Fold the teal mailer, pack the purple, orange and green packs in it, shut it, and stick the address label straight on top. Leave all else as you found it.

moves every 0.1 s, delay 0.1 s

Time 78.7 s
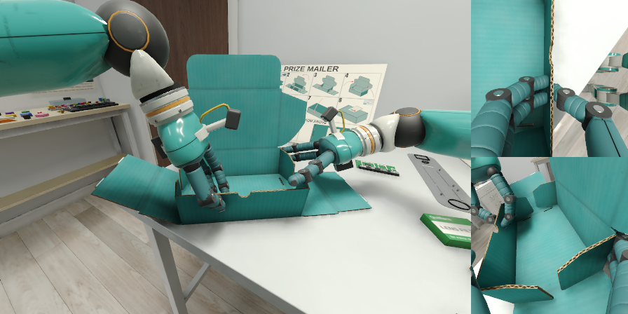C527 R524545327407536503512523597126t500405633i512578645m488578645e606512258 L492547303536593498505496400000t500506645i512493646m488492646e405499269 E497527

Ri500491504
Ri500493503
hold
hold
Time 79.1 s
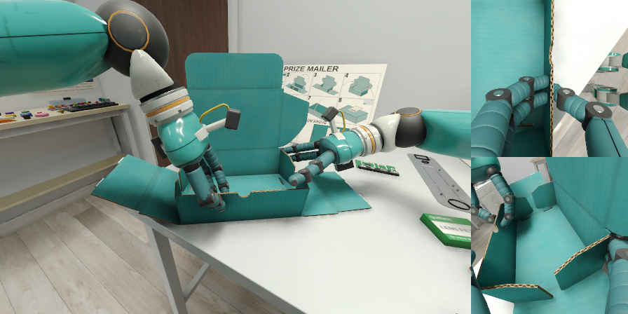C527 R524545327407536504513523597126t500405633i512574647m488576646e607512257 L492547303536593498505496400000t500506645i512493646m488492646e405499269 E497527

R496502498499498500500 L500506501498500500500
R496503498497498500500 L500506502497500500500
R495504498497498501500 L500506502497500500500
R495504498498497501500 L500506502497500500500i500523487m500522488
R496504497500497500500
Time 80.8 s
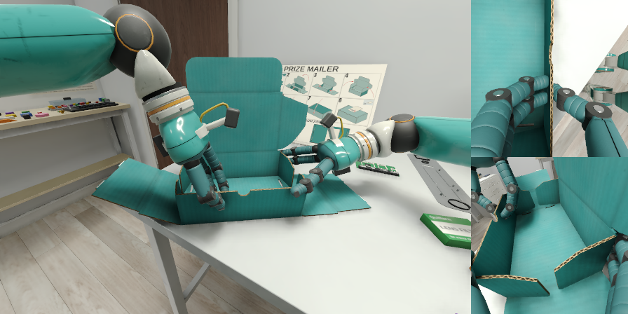C527 R524548327407536501508517598126t500404633i512579644m488577646e604514258 L491547304537593495504492400000t500506645i512493646m488493646e406499269 E497527

Rt500504503i500496503
hold
R496504498
R495504498
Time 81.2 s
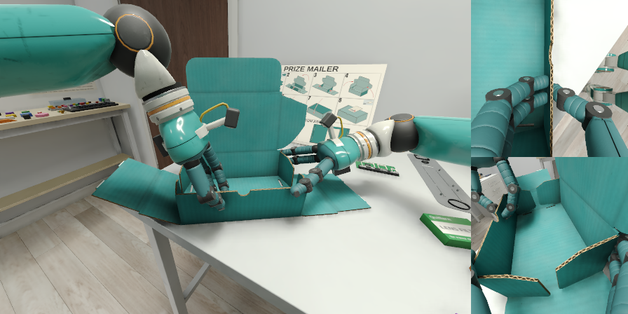C527 R524548327407536500507517598126t500405634i512580644m488578645e604513258 L491547304537593495504492400000t500506645i512493646m488493646e406499269 E497527

R494504498t500499499i500497501
R493504498i500495503
R493505497502499500500t500499498i500494503
R494505497i500492504
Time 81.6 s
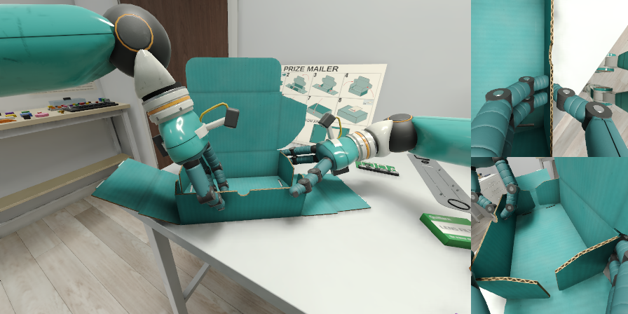C527 R523548327407536501507516598126t500403631i512579645m488578645e604514258 L491547304537593495504492400000t500506645i512493646m488493645e406499269 E497527

R496505497502498501500t500502502i500491505
Rt500504504i500490504
hold
hold
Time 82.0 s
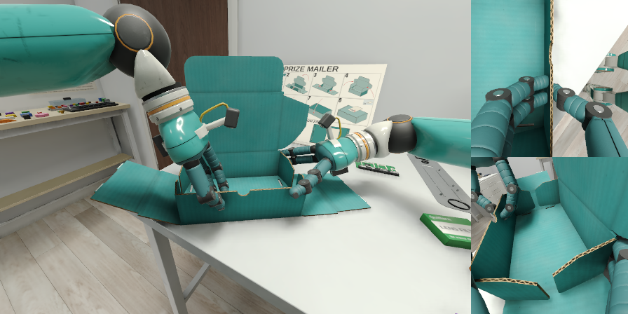C527 R523548327407536501507516598126t500403631i512577646m488577646e604514258 L491547304537593495504493400000t500506645i512493646m488493645e406499269 E497527

hold
hold
R497506497502498500500 Lt500472482i500521488m500520490
R499507497503498500500 Lt500487493i500510495m500509496
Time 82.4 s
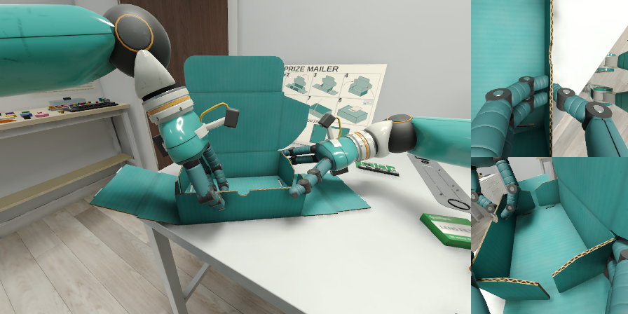C527 R523548327407536501507516598126t500404632i512575646m488576646e604514258 L491547304537593495505492400000t500506645i512493646m488493646e406499269 E497527

Lt500501500i500500501m500500501
Rt500501501i500503499 L500505500t500502500i500499500m500499500
Rt500503502i500505498 L499500500t500502500i500497500m500497500
Rt500504503i500506497 L498491500t500502500i500496500m500496500
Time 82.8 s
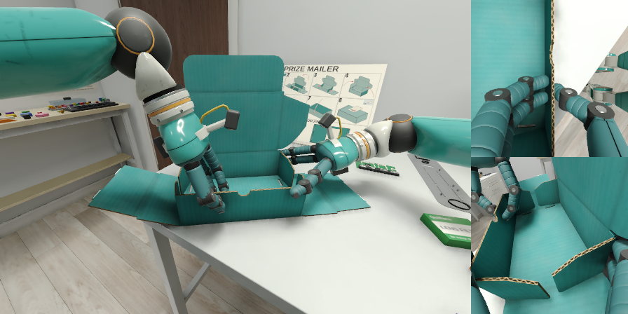C527 R523548327407536500506516599126t500403631i512577646m488576646e604514258 L491548304536593494505492400001t500510646i512491646m488491646e406499269 E497527

Rt500507505 L496483500t500510499i500490500m500490500
Rt500508506i500499500 L494479500t500520499i500482501m500482501
Rt500509506i500497501 L489473500501502500500t500523499i500482501m500481501
L484469500503505499500t500514499m500487500
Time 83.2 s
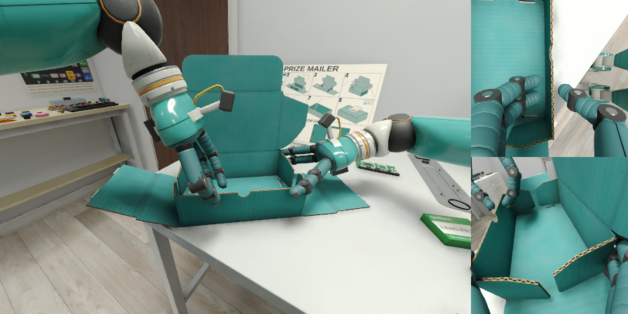C527 R523548326407536499505516599126t500405633i512580644m488577646e604514258 L489540304536593494504492400028t500524646i512479647m488479647e405496269 E497527

L474474502509513497500t500505500
L465484502514521496500
L460489503517526495500m500499500
L458490504519528494500t500499500
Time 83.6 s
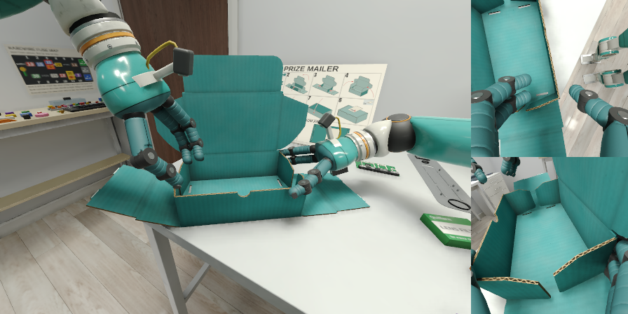C527 R523548326407536499505516599126t500406633i512578644m488577646e604514258 L477530305540592501481509402046t500533645i512470647m488470646e394491265 E497527

L457492504519528494500
L457495503519528494500
L455505504519528494500e471499464
L453515504519528494500
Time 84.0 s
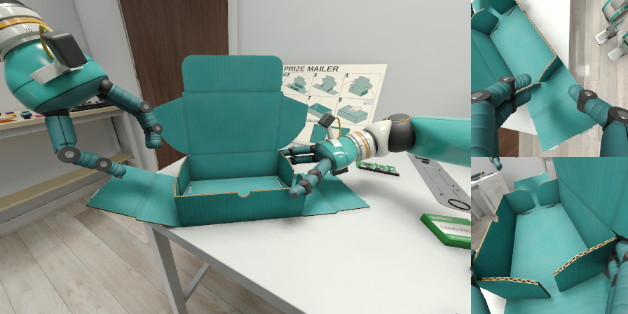C527 R523548326407536499505516599126t500406633i512578644m488577646e604514259 L459527306550586508446538425046t500532645i512470647m488469646e379490251 E497527

L452523504520529494500
L453528503520529494500
L456527503518527494500
L461524503516523495500
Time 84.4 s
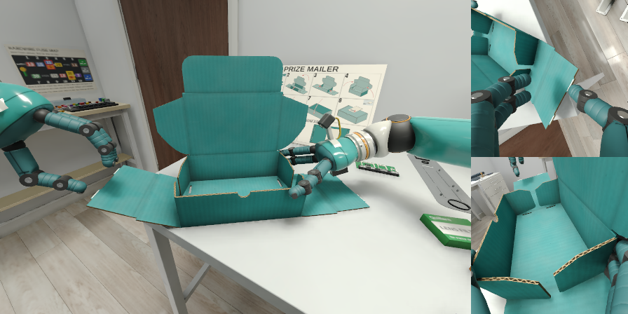C527 R523548326407536499505516599126t500406633i512578644m488577646e603514258 L438537308562578509428560466046t500532645i512470647m488469646e370493237 E497527

L472518503512517497500
L483511502508511499500
L492505501
L498502500501501500500
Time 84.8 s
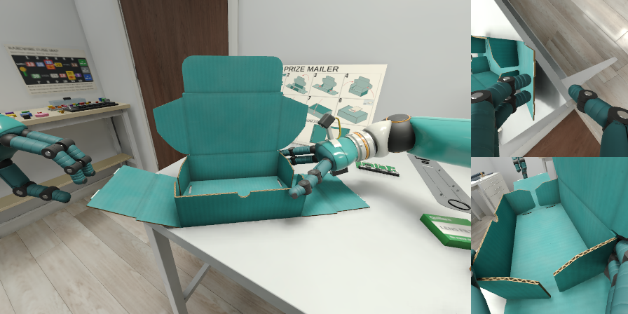C527 R523548326407536499505516599126t500406633i512578644m488577646e603514258 L427543309567574507426567493046t500532645i512470647m488469646e370498232 E497527

hold
hold
L499507499500500499500
L497516496500500497500
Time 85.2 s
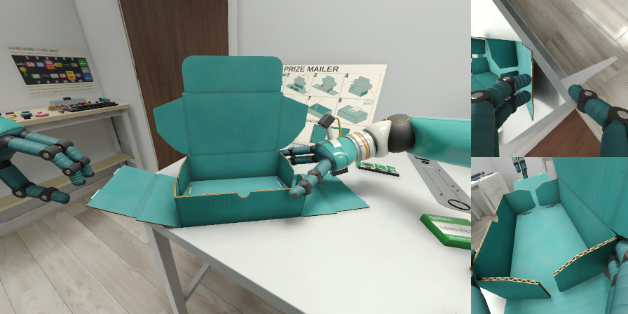C527 R523548326407536499505516599126t500406633i512578644m488577646e603514258 L427543309567574507426567493046t500532645i512470647m488469646e370499232 E497527

L496526494500499495500
L498530494501498493500
L505526496501499493500
L513516500501500494500
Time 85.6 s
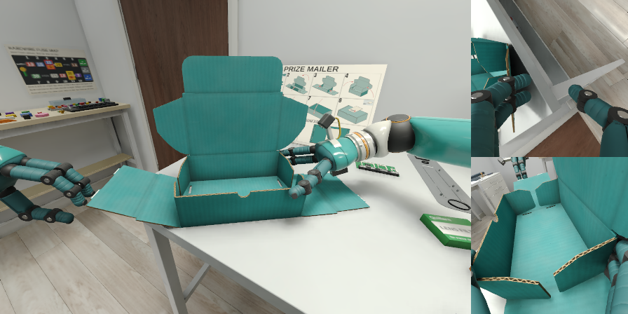C527 R523548326407536499505516599126t500406633i512578644m488577646e603514258 L426554306573568508432573492046t500532645i512470647m488469646e371505229 E497527

L519503503501500494500
L521493503500500494500
L522484503500500495500e501499504
L522478503501500496500
